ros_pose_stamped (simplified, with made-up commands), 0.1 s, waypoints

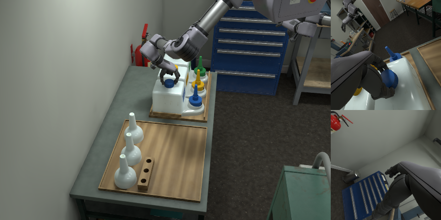R 309 -300 329, 56 -32 -77, 83 26 49, 96, tips 15 -12 123, 26 105 124, 5 106 125, -16 106 122, -40 102 103. L 256 456 198, 0 0 -100, 20 98 0, 49, tips 15 -14 124, 23 -78 125, 5 -79 125, -12 -43 56, -28 -40 51. Base. Camera -1146 997 1234, 73 -27 -63, -36 -93 -1
right_pose: {position: {x: 0.3091, y: -0.3003, z: 0.3294}, orientation: {x: 0.605, y: 0.719, z: 0.060, w: 0.336}}
right_gripper: {position: 0.0960}
right_thumb: {thumb_x: 0.0150, thumb_y: -0.0121, thumb_z: 0.1231}
right_index: {index_x: 0.0259, index_y: 0.1054, index_z: 0.1244}
right_middle: {middle_x: 0.0050, middle_y: 0.1064, middle_z: 0.1253}
right_ring: {ring_x: -0.0161, ring_y: 0.1062, ring_z: 0.1217}
right_little: {little_x: -0.0397, little_y: 0.1020, little_z: 0.1032}
left_pose: {position: {x: 0.2560, y: 0.4558, z: 0.1979}, orientation: {x: -0.099, y: -0.995, z: -0.001, w: 0.001}}
left_gripper: {position: 0.0494}
left_thumb: {thumb_x: 0.0146, thumb_y: -0.0142, thumb_z: 0.1242}
left_index: {index_x: 0.0233, index_y: -0.0782, index_z: 0.1253}
left_middle: {middle_x: 0.0050, middle_y: -0.0789, middle_z: 0.1253}
left_ring: {ring_x: -0.0118, ring_y: -0.0427, ring_z: 0.0559}
left_little: {little_x: -0.0278, little_y: -0.0403, little_z: 0.0505}
base: {forward: 0.0000, left: 0.0000, turn_left: 0.000}

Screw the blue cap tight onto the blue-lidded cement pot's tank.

right_pose: {position: {x: 0.3091, y: -0.3000, z: 0.3289}, orientation: {x: 0.610, y: 0.715, z: 0.063, w: 0.337}}
right_thumb: {thumb_x: 0.0150, thumb_y: -0.0120, thumb_z: 0.1231}
right_ring: {ring_x: -0.0161, ring_y: 0.1062, ring_z: 0.1218}
left_pose: {position: {x: 0.2555, y: 0.4570, z: 0.1978}, orientation: {x: 0.010, y: -1.000, z: -0.001, w: 0.001}}
left_gripper: {position: 0.0598}
left_thumb: {thumb_x: 0.0155, thumb_y: -0.0071, thumb_z: 0.1242}
left_index: {index_x: 0.0243, index_y: -0.0852, index_z: 0.1253}
left_middle: {middle_x: 0.0050, middle_y: -0.0859, middle_z: 0.1253}
left_ring: {ring_x: -0.0118, ring_y: -0.0417, ring_z: 0.0589}
left_little: {little_x: -0.0278, little_y: -0.0393, little_z: 0.0535}
base: {forward: -0.0001, left: -0.0002, turn_left: 0.000}
